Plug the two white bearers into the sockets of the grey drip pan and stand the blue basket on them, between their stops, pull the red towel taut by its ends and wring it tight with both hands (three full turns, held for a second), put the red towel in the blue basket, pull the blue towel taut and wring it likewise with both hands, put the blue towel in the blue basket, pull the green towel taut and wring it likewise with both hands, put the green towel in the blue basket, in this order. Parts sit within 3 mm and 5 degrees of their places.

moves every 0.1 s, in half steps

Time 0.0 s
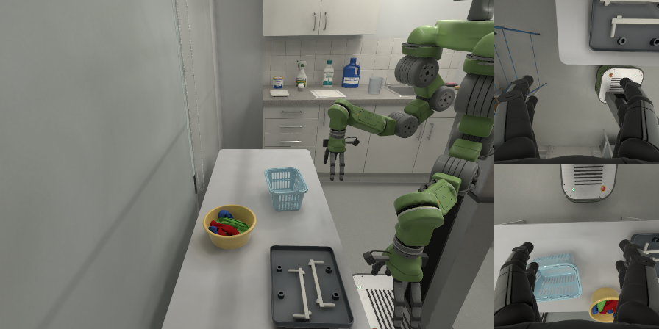C527 R589648521500600500495500400126t518426647i518574647m482574647r482426647e661606540 L588658372500600500505500600126t518574647i518426647m482426647r482574647e643603426

R502500502 L502498502t500499500i500501500m500501500r500499500
R494504506506496506500t500506500i500494500m500494500r500506500 L490498504502502508500t500494500i500506500m500506500r500494500
R480514514516490516500t500512500i500489500m500489500r500511500 L472498505502506518500t500488500i500512500m500512500r500488500
R455526525531480531500t500511500i500489500m500489500r500511500 L448500511505510534500t500489500i500512500m500512500r500488500
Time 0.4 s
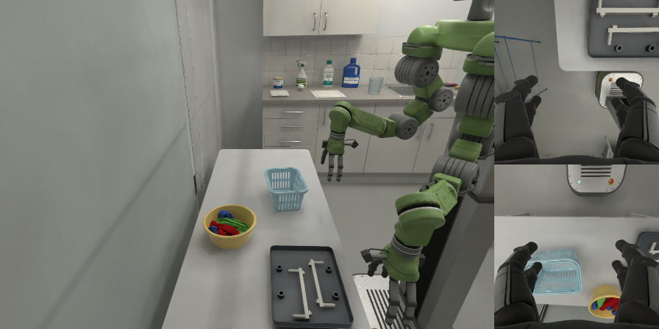C527 R586650523492599508500508400115t518435647i518565647m482565647r482435647e662608540 L584657373491600501508499600114t518565647i518435647m482435647r482565647e643604426

R433536536549466545500t500509499i500489499m500489499r500511499 L422504516507514552500t500491500i500511500m500511500r500489500
R419536540561452554500t500506500i500489500m500489500r500511500 L399504520508512566500t500494500i500511500m500511500r500489500
R415530538567444558500t500505500i500489500m500489500r500511500 L389502523508508576500t500495500i500511500m500511500r500489500
R421522530571436560500t500506500i500488500m500488500r500512500 L387500527506500584500t500495500i500511500m500511500r500489500
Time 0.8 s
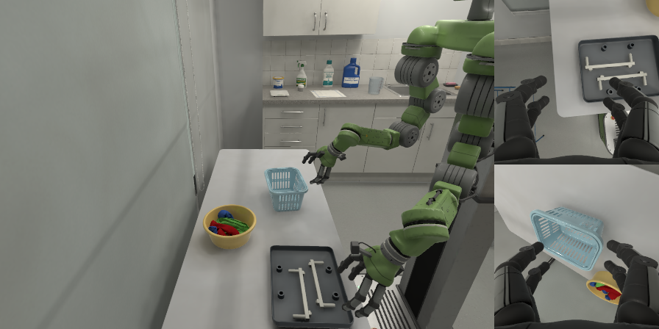C527 R567657532449577538521554419094t518443647i518553647m482553647r482447647e667618542 L560658377446584509516499599093t518557647i518448647m482448647r482552647e646610427

R430512518571432556500t500507500i500489500m500489500r500511500 L391500527504492588500t500493500i500511500m500511500r500489500
R444506503573426550500t500508500i500489500m500489500r500511500 L405500524504478584500t500492500i500511500m500511500r500489500
R456504487575422542500t500508500i500488500m500488500r500512500 L424502518506464574500t500492500i500512500m500512500r500488500
R471506471577420532500t500508500i500488500m500488500r500512500 L444504513516450562500t500491500i500512500m500512500r500488500
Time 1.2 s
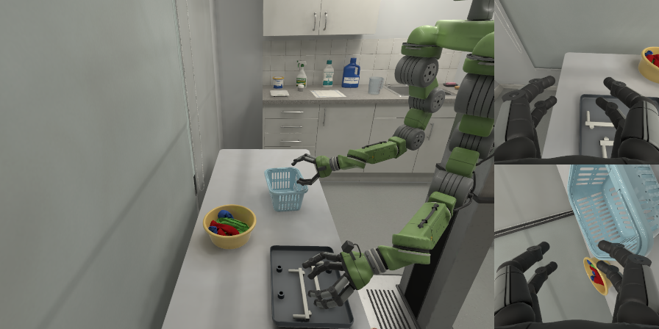C527 R554657531411534529527593474071t518453647i518539647m482539647r482461647e677624547 L540657381409542497497500600071t518548647i518461647m482461647r482539647e652621434

R481504458579420524500t500509500i500488500m500488500r500512500 L460504507529440555500t500491500i500512500m500512500r500488500
R489504450582422518500t500509500i500488500m500488500r500512500 L476502505545436549500t500491500i500512500m500512500r500488500
R493504446586426514500t500511500i500488500m500488500r500512500 L486500506557434545500t500490500i500512500m500512500r500488500
R495502444588428514500t500512500i500493500m500493500r500507500 L496498508563432544500t500488500i500506500m500506500r500494500
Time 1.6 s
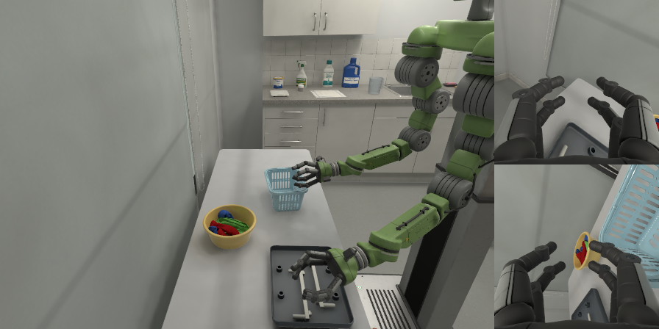C527 R551657519402517490511589544045t518464647i518525647m482525647r482475647e683625547 L534657381409518463459459582045t518536647i518475647m482475647r482525647e656626440

R497500446590428514500t500512500i500494500m500494500r500506500 L504494510565432544500t500488500i500505500m500505500r500495500
R499498450590428514500t500512500i500496500m500496500r500504500 L512490514563434542500t500488500
R501500454588426514500t500505499i500491498m500491498r500508498e473504477 L517490520559434537500t500490497i500518495m500518495r500482495
R505500460584424512500t500517494i500473489m500473489r500527489e460508481 L523490529557434529500t500498500i500501500m500501500r500499500
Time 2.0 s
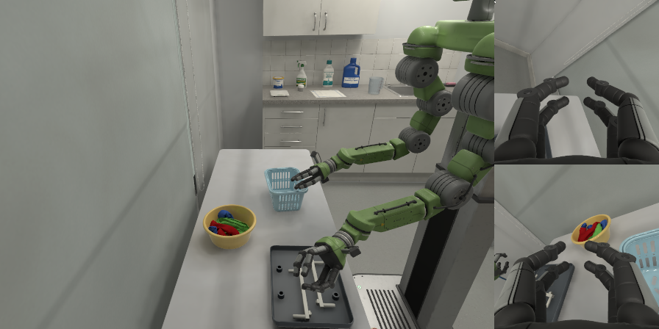C527 R551657507415526454468544584025t518477646i518518646m482518646r482482646e680625542 L538655383430518431449419531021t518521646i518484645m482484645r482516645e655625441

R511500472582424506500t500504500i500501500m500501500r500501500 L529490537559434521500t500499500
R518496490580426496500t500510497i500490496m500490496r500511496 L535490549564436514500e458482505
R526496511576430486500t500495503i500514505m500513505r500487505e460488497 L538492563570438504500e452476507
R533488537575438476500 L538488581580446492500
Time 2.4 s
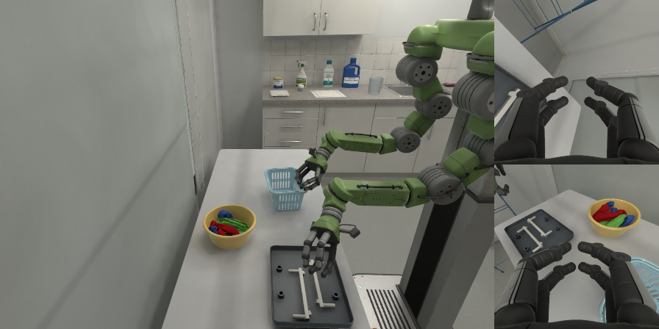C527 R556658506446560441427502568013t518484645i518512644m482512645r482488645e669623540 L546654394462550422456416467027t518522646i518479647m482479647r482521647e648621442

R540482565577444470500 L538484601590456484500
R548474591577452468500m500505501r500495501 L537482613593464480500
R553472605573458468500 L539480615591472480500
R553472607567462470500 L539476613587478480500
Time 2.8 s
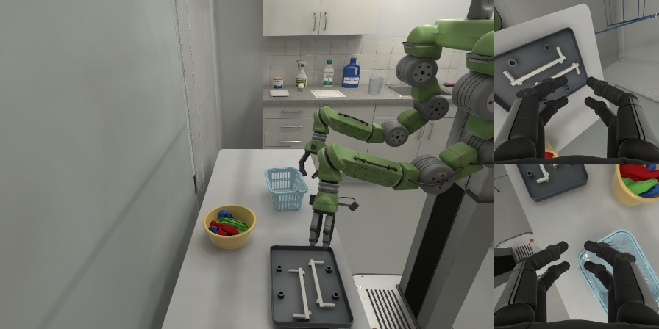C527 R567654525479593469408492537024t518480647i518520646m482520647r482480647e656616541 L554652418486592464461462416027t518522646i518478647m482478647r482522647e639612442

R554474601561464469500 L543474611583482478500
R546478583549472473500 L543474607577484478500
R533482559535480479500 L542476599571486478500
R519490534522488487500 L536478581557490479500
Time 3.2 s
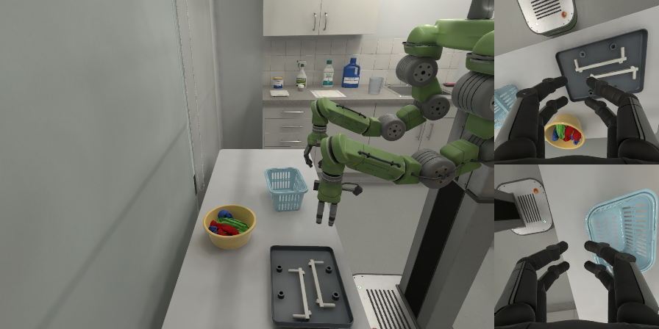C527 R576651542498600497402499518024t518480647i518520646m482520647r482480647e651610541 L563648442503599515470515406027t518522646i518478647m482478647r482522647e636605440

R508494516 L527482559540496483500
R504498504e496500500 L517490534526498491500e496486496
R502498500 L508494514
hold
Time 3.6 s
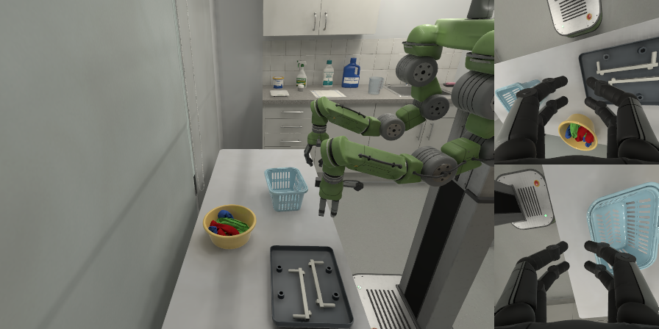C527 R576650543500600500401500517024t518480647i518520646m482520647r482480647e650609541 L566646448508595530472531409027t518522646i518478647m482478647r482522647e636603439

hold
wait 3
R504500500
L504500500
hold
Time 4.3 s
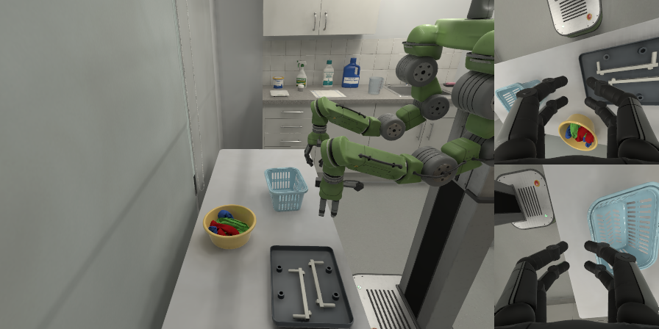C527 R576650543500600500401500517024t518480647i518520646m482520647r482480647e651609541 L566646448508595530472531409027t518522646i518478647m482478647r482522647e636603439

hold
hold
B503502501
B512508504
B524515509
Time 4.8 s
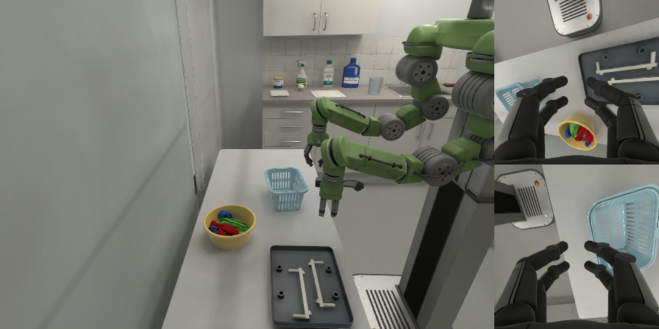C527 R576650542500600500401500517024t518480647i518520646m482520647r482480647e648609539 L566646448508595529472530409027t518522646i518478647m482478647r482522647e634603438

B534523513
B543529516
R490502492 B549533518
B551534519
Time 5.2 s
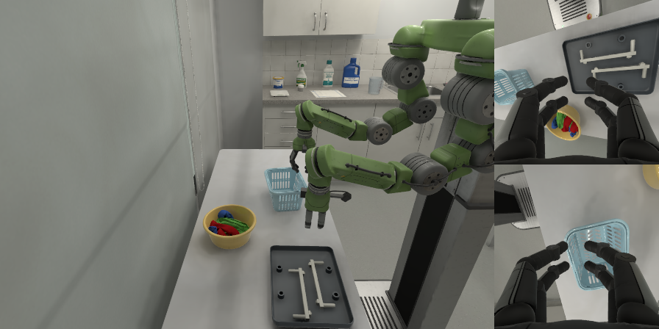C527 R558650529500600500401500513024t518480647i518520646m482520647r482480647e628609527 L552646434506595530476530408027t518522646i518478647m482478647r482522647e619603425

B550533519
B546531517
B540527515
L508496503500500500500 B531521512
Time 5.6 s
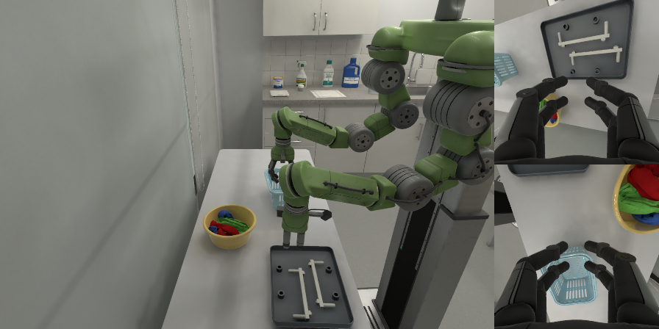C527 R532651506500600500400500507024t518480647i518520646m482520647r482480647e607609512 L531646411505595530482531407027t518522646i518478647m482478647r482522647e603603409

B521513508
B509506503
hold
L509494509
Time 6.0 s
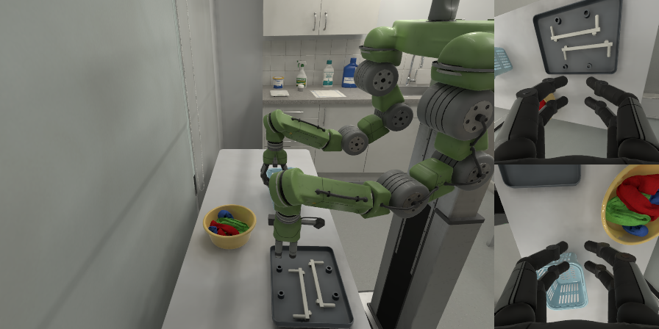C527 R526650500500600500400500506024t518480647i518520646m482520647r482480647e601609507 L527646405505595531483531407027t518522646i518478647m482478647r482522647e598603405

hold
hold
hold
hold
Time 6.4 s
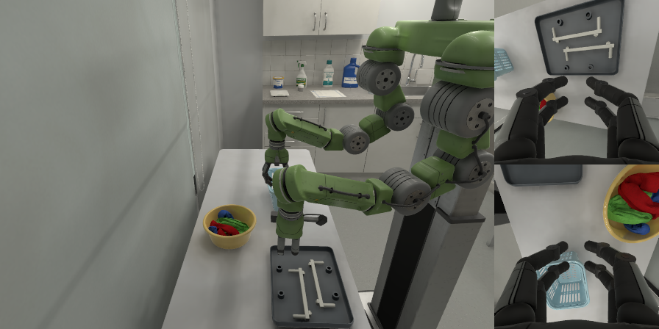C527 R527650501500600500400500506024t518480647i518520646m482520647r482480647e600609508 L528646406505595530483531406027t518522646i518478647m482478647r482522647e598603405

hold
hold
hold
L501500504503484496500
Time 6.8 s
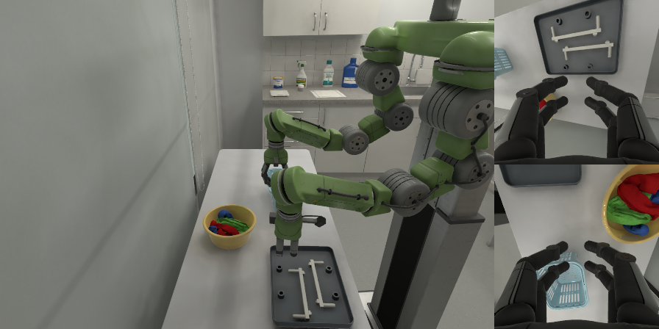C527 R526650501500600500400500506024t518480647i518520646m482520647r482480647e601609507 L527646406505595531483531406027t518522646i518478647m482478647r482522647e598603405

L495506503507464493500
L489512505514440488500
R499502496 L487518504519432491500
R499508482496504497500 L488528500514472516500
